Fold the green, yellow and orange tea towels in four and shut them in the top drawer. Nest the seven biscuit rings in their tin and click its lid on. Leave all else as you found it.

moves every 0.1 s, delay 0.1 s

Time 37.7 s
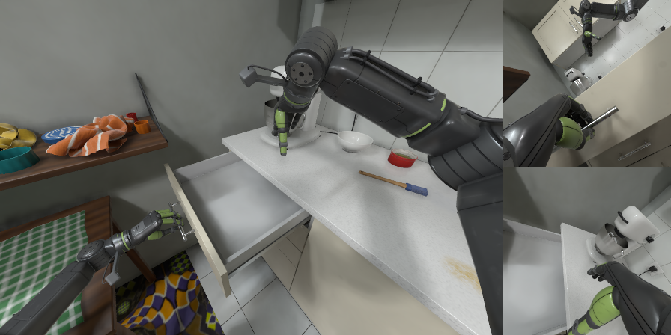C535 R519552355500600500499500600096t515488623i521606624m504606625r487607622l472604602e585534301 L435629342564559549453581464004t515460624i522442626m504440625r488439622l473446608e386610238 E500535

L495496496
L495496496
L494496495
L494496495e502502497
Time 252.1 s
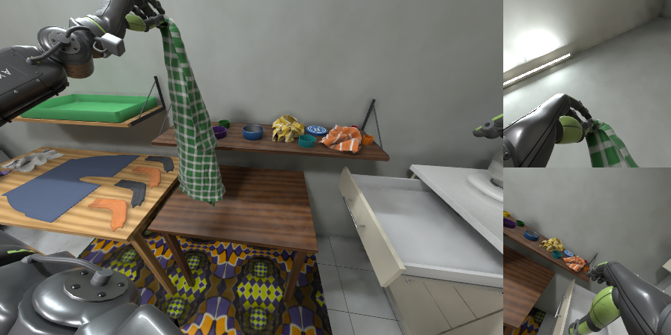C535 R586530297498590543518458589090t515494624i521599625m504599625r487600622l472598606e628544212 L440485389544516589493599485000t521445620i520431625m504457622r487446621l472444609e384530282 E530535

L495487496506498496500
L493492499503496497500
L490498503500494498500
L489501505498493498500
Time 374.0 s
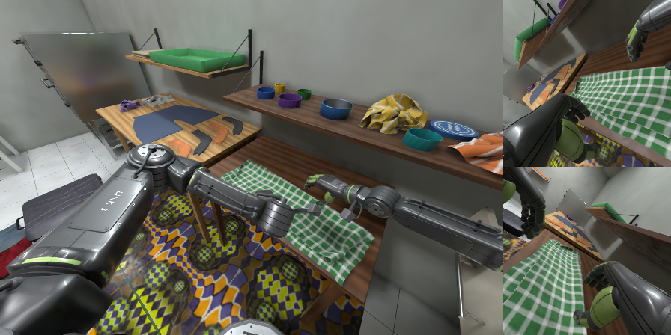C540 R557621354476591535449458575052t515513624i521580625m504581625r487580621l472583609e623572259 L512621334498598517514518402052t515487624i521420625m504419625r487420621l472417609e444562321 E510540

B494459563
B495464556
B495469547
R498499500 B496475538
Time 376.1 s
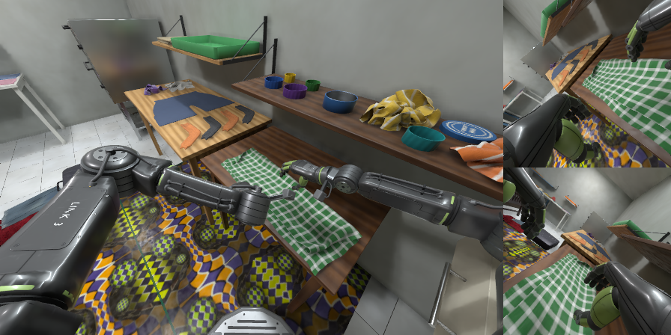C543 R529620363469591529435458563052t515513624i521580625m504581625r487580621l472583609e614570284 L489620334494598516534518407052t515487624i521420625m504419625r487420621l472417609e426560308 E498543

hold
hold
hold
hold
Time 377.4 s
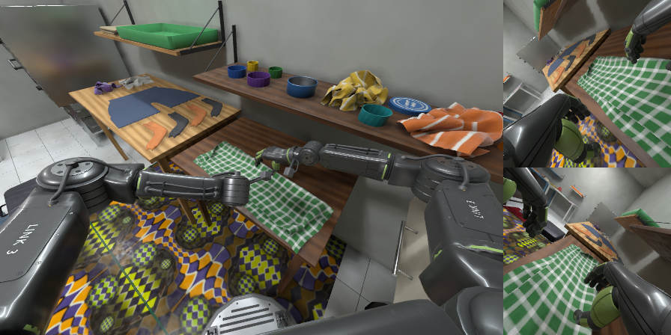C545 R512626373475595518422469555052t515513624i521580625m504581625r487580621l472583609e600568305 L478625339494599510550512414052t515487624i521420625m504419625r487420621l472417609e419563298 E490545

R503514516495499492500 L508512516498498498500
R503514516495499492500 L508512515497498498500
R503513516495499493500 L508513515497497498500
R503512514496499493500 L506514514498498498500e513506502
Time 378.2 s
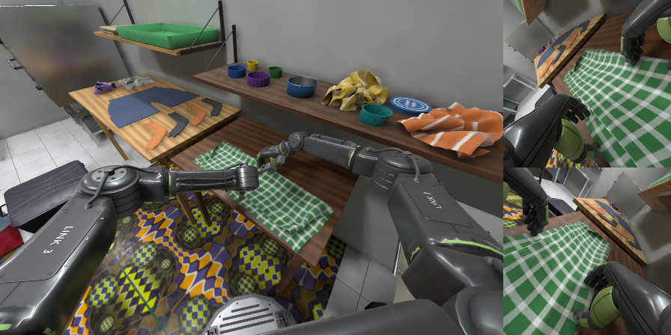C545 R516638386495600503417495556052t515513624i521580625m504581625r487580621l472583609e583571313 L485637351499600501555502417052t515487624i521420625m504419625r487420621l472417609e430570300 E490545

R501504504498500496500 L502507504499499499500
hold
hold
hold
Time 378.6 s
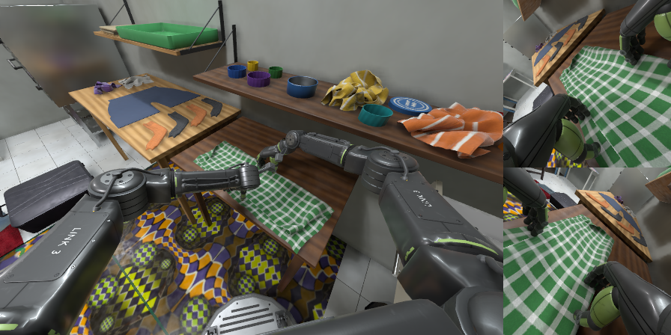C545 R516640387500600500417500556052t515513624i521580625m504581625r487580621l472583609e578572315 L486640353500600500556500417052t515487624i521420625m504419625r487420621l472417609e432572299 E490545

hold
R499499499
R499499500
R499498500
hold
R499498499
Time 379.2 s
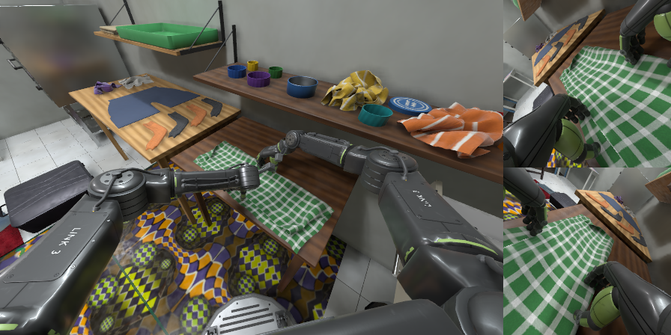C545 R516640388500600500417500556052t515513624i521580625m504581625r487580621l472583609e578572315 L486640353500600500556500417052t515487624i521420625m504419625r487420621l472417609e432572299 E490545

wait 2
R499500499 L500501499
R499502499 L500502499
R500502498 L500502499
R500502498 L499502499
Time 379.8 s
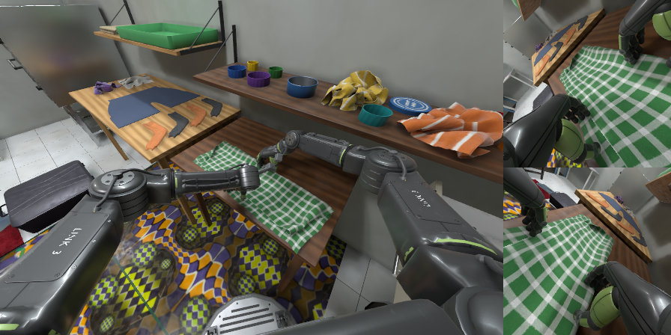C545 R516640388500600500417500556052t515513624i521580625m504581625r487580621l472583609e577573315 L486641353500600500556500417052t515487624i521420625m504419625r487420621l472417609e433573299 E490545

R500502499 L499502499
R499502499 L499502499
R499502499 L499503499
R499502499
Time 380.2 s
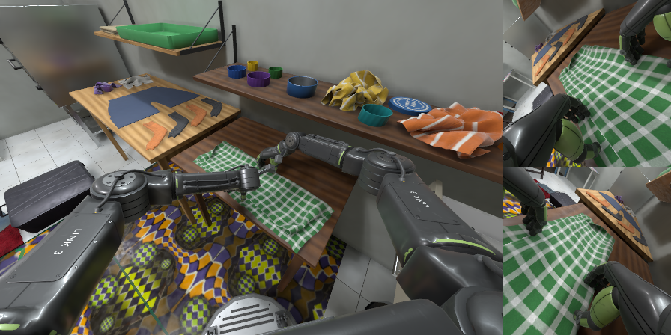C545 R516642388500600500417500556052t515513624i521580625m504581625r487580621l472583609e577573315 L486642353500600500556500417052t515487624i521420625m504419625r487420621l472417609e433573299 E490545

R499503499 Li500499500
hold
R500503498500500499500
Rt499501500m500500501
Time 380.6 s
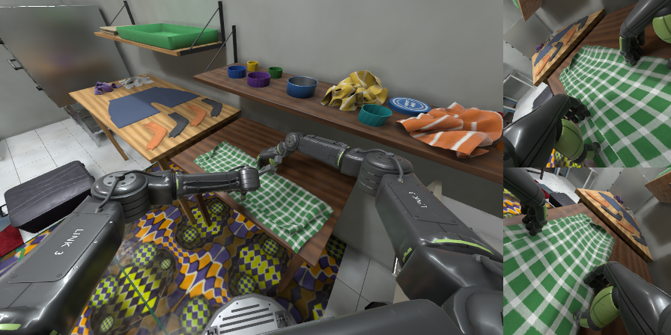C545 R516642389499600500417499556052t515513624i521580625m504580625r487580621l472583609e577574316 L486642354500600501556501417052t515487624i521421625m504420625r487420621l472417609e433573300 E490545

Li500498500
Li501498501
hold
Rt500506500i500495500m500495500r500495500l500495500 Lt500495500i500504500m500505500r500505500l500505500
Li500505500
Ri500495500r500495500l500495500 Lt500495500i500505500m500505500r500505500l500505500
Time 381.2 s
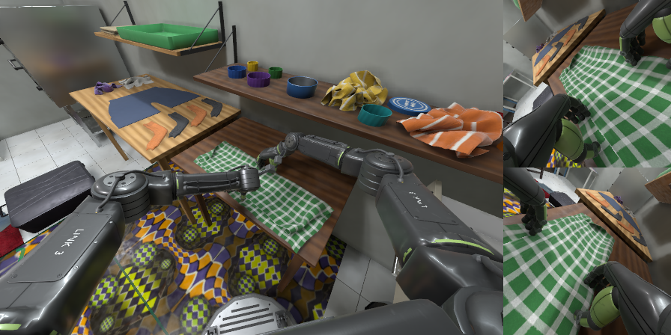C545 R516642389499600501417499556049t515514624i521578625m504578625r487578621l472580609e577574316 L486642354500600501556501417048t515484624i521422625m504422625r487422622l472420609e433573300 E490545

Rt500505500i500495500m500495500r500495500l500495500 Lt500496500i500505500m500505500r500505500l500505500
Rr500495500l501494500 L500502497t500496500i500505500m500505500r500505500l500505500
Rt500505500i500495500m500496500r500495500l501494500 Li500501500m500505500r500505500l500505500
Rt500505500i500495500m500496500r500496500l500495500 Lt500496500i500499500m500505500r500505500l500505500
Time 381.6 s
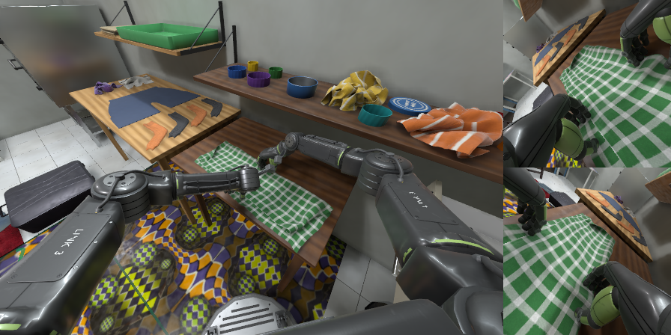C545 R516642389500600501417499556041t515517625i521573625m504573625r487571621l472573609e577574316 L486642354500600501556501417038t515479624i521425625m504428625r487429622l472426609e433573300 E490545

Rt500505500m500496500r500496500l500495500 Lt500496500i500499500m500505500r500505500l500505500
Rt500506500i500495500m500496500r500496500l500495500 Lt500496500m500505500r500505500l500505500
Rt500506500i500495500m500496500r500496500l500495500 Lt500496500m500505500r500505500l500505500
Rt500507499i500495500m500496500r500496500l500495500 Lt500496500m500505500r500505500l500505500
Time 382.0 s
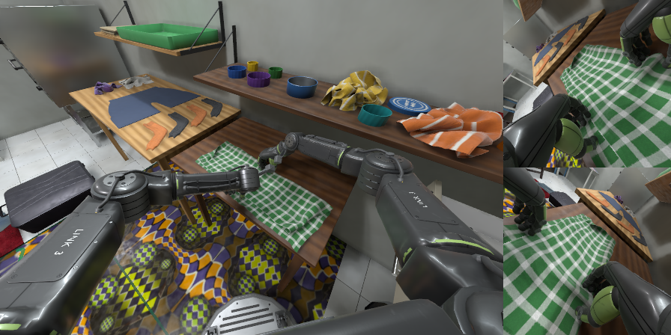C545 R516642389500600501417499556033t515520625i521569625m504568625r487566621l472567609e577574316 L486642354500600501556501417031t515475624i521423625m504435625r487435622l472433609e433573300 E490545

Rt500507499i500495500m500496500r500496500l500495500 Lt500496500m500505500r500505500l500505500
R500503498t500507500i500494500m500496500r500496500l500495500 Lt500496500m500505500r500505500l500505500
Ri500494500m500496500r500496500l500495500 L500503498t500496500m500505500r500505500l500505500
Rt500505500i500494500m500495500r500496500l500495500 Lt500496500m500505500r500505500l500505500
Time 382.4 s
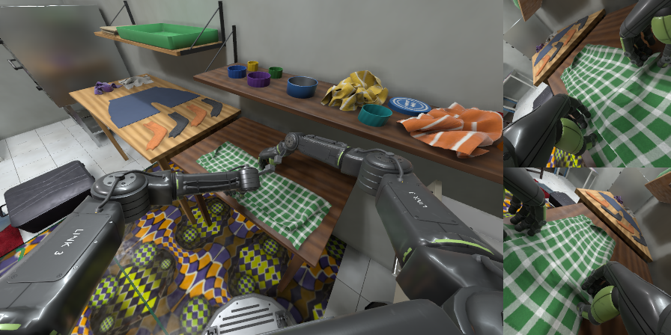C545 R516642389499600501417499556021t515527625i521564626m504563625r487561621l472561609e577574316 L486642354500600501556501417023t515470624i521424625m504440626r487441622l472439609e433573300 E490545

Rt500506499i500493499m500495500r500495500l500495500 L500502498t500496500m500506500r500505500l500505500
Rt500507499i500493499m500495500r500495500l500495500 Lt500495500m500506500r500505500l500505500
Rt500506500i500493500m500495500r500495500l500495500 Lt500495500m500506499r500506500l501506500
Rt500501500i500494500m500495500r500495500l500495500 Lt500495500m500501499r500506500l501506500
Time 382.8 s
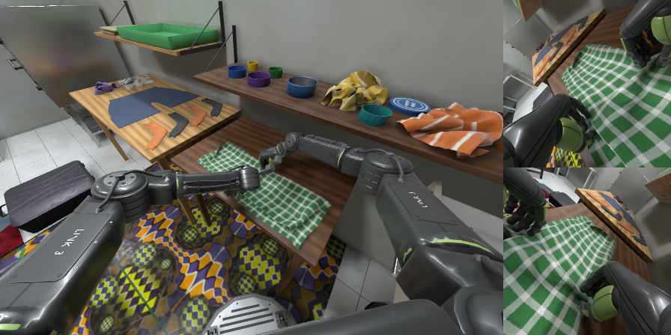C545 R516642389499600501417499556014t515530625i521559626m504559625r487556621l472555609e577574316 L486642354500600501556501417016t515466624i521425625m504445626r487447622l472445609e433573300 E490545

Ri500498499m500495500r500495500l501496500 Lt500495500
Rm500494500r500495500 Lt500495500
Rm500494499r500495500 L499503498t500494500l500501500
Rt501508498i499497499m500498499r500499500l500501500 Lt499493499
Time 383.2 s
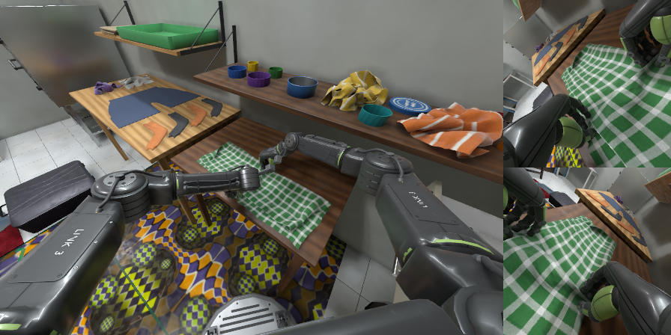C545 R516642389499600501417499556010t515530625i521556625m504554626r487550622l473550609e577574316 L486642354500600501556501417012t516461625i521424625m504445625r487452622l473450609e433573300 E490545

R501504498t502521494i499490497m500496497l500501500 Lt499493499
Rt503531488i499485494m501493496r500501500 L499502498t500492498i500502500r500494500l499497500
Rt504533486i499484493m501492496 Lt501483493i500508499m500506498r500487500l500487500
Ri499484493m501491495r500499500l500499500 L499503499t503472486i500515497m501509496r500489500l500488500
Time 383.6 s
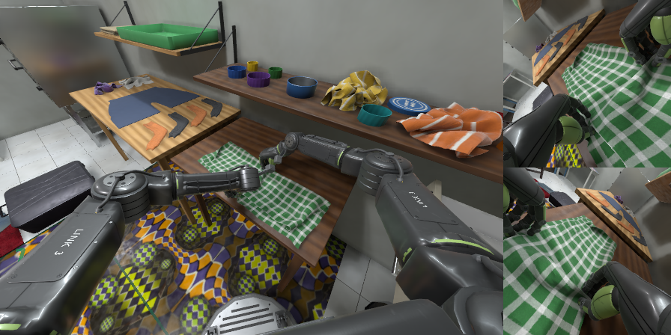C545 R516642389500600501417499556001t517536623i521552625m504553625r487549622l473550609e577574316 L486642354500600501556501417008t516457625i521425625m504443626r487449622l472449609e433573300 E490545

Rm500490495 Lt503471484i500516496m501511495
Rt501529486r500498500 Lt501477486
Rt501529486i491486494m500490496r500499500l500499500 Lt501480488
hold
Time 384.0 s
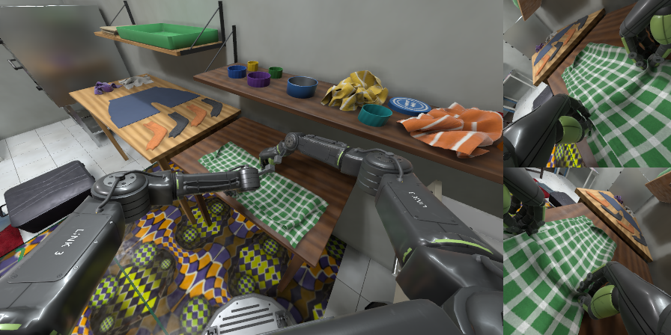C545 R516642389500600501417499556000t518538623i528551625m504552625r487547622l473549609e577574316 L486642354500600501556501417000t519445620i521431624m504446625r487441622l472438609e433574300 E490545

Ri494483492
Ri500480491m501489495
Rt503528486 L500503498
hold
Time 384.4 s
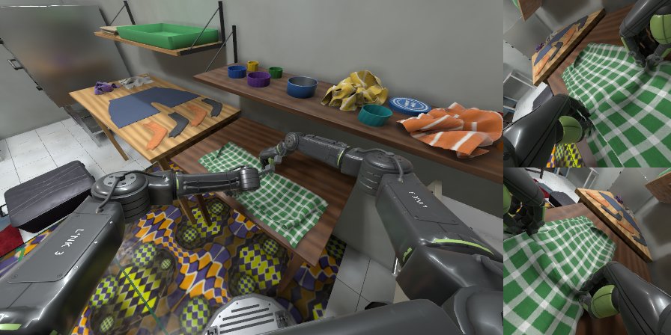C545 R516642389500600501417499556000t517540623i522554626m503550625r487547622l472549609e577574316 L486642354500600501556501417000t519445620i521431624m504446625r487441622l472438609e433574300 E490545

hold
R501503498t502529486
L500502498
hold
Ri498479491
hold
Rm503491496
Ri499478491 L499503498
hold
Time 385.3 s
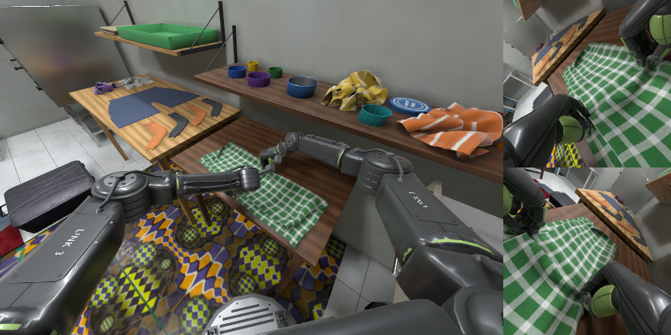C545 R516642389500600501417499556000t516540623i520554626m503549625r487547622l472549609e577574316 L486642354500600501556501417000t519445620i521431624m504446625r487441622l472438609e433574300 E490545

hold
R500504497t501530486m500490495
hold
hold
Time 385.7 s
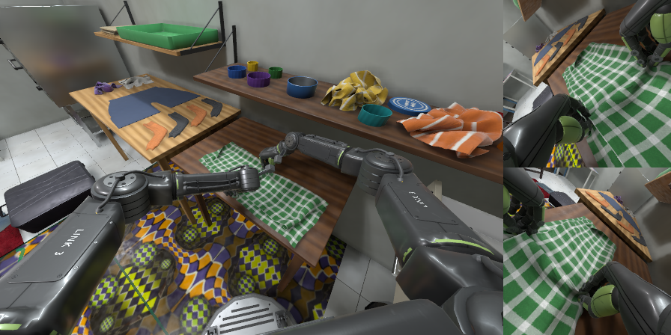C545 R516642389500600501417499556000t519540624i523553627m506549626r487547622l472549609e577574316 L486642354500600501556501417000t519445620i521431624m504446625r487441622l472438609e433574300 E490545

Rt500530485
L500502498
R499502496500500501500 L499500497500500500500
R498499494501500503500 L498497495502500501500
R498496493502500504500 L496493494504500503500
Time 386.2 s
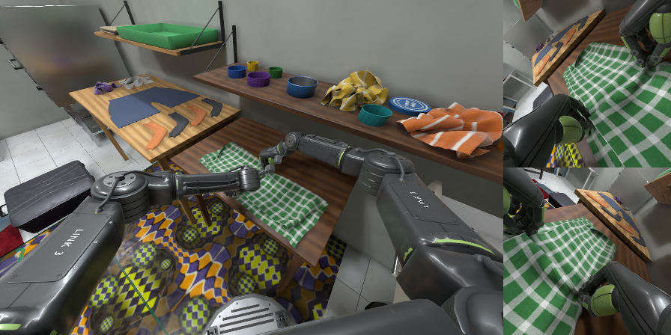C545 R516641389499600501417499556000t519540624i523554627m507550626r487547622l472549609e577574316 L486642354500600501556501417000t519445620i521431624m504446625r487440622l472438609e433574300 E490545

R497492492503500505500 L495489493505500504500
R495488491504500506500i496478490 L495487492505500504500t500482489l500501500
R494486491504500506500 L495486492506501504500
R494486490504500506500 L494486491506501504500
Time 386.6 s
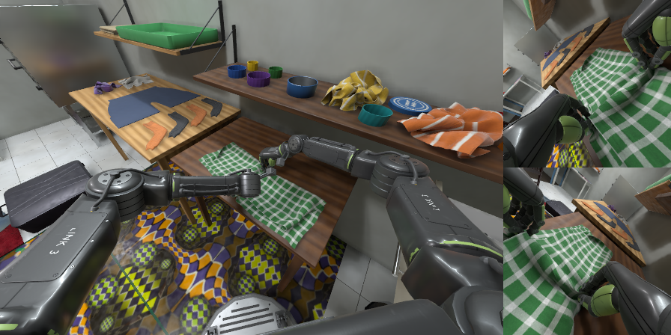C545 R514638385491599506418489556000t519540624i522554627m507549626r487547622l472549609e583574313 L484637351494599509556511418000t519444620i521430624m504449624r487440622l472439609e431572299 E490545

R494485490504501507500 L492486491506501504500
R494485489504501507500 L491485490506501504500
R493485488504501506500 L491485490506501504500
R493485487505502505500 L491485489506502504500e495489501
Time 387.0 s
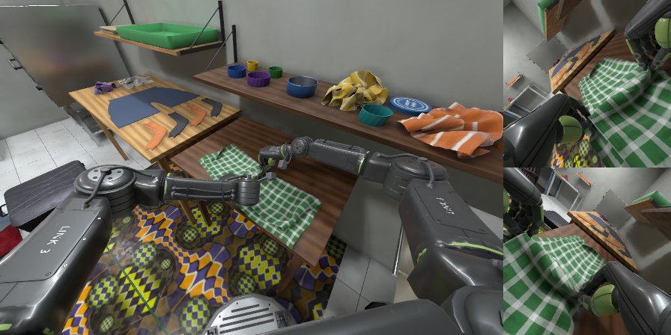C545 R512632382481597512420478555000t519540624i522554627m507549626r487547622l472549609e590573310 L481631347488598518553522418000t519444620i521430624m504449624r487440622l472439609e428569299 E490545

R493484487505502506500e512491495 L490485489506502504500
R493484487504502506500e511492495 L489485489506502504500
R492484487504502506500 L490485489506502504500
R492485486504502506500 L490485489506502504500
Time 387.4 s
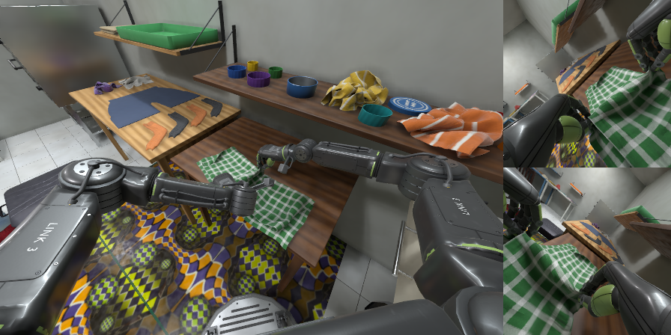C545 R509625377474594519424467556000t519540624i522554627m507549626r487547622l472549609e595569308 L476625343483595528549532419000t519443620i521430624m504449624r487440622l472439609e425564299 E490545

R492483486504502505500 L490482490506502503500
R493483486503503504500 L491482490505502503500
R494481487502503504500 L491481490504503502500i499513497
R495481488502503503500 L492481491502503501500
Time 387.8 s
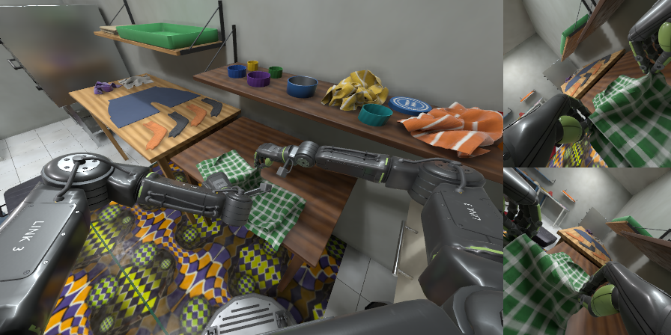C545 R506618372468591525429459557000t519540624i522554627m507549626r487547622l472549609e600570304 L473618340480591536545541421000t520443620i521430624m504449624r487440622l472439609e421561299 E490545

R495480488 L493481492501503501500r500501500
R496482489501503501500 L493482494501502501500e493485498
R497484491501503501500 L494484494501502501500
R498487492 L495487495501502501500
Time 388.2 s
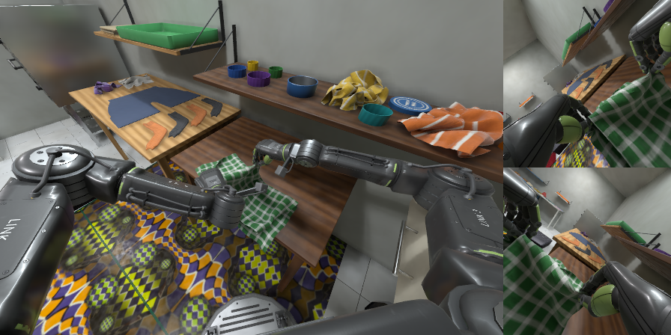C545 R504610367466590529432456559000t519540624i522554627m507549626r487547622l472549609e603572302 L470610337480590539541544420000t520443619i521429625m504451623r487441622l472439609e417555298 E490545

R498489495501501500500 L497490496
R498494497 L498495497
hold
hold
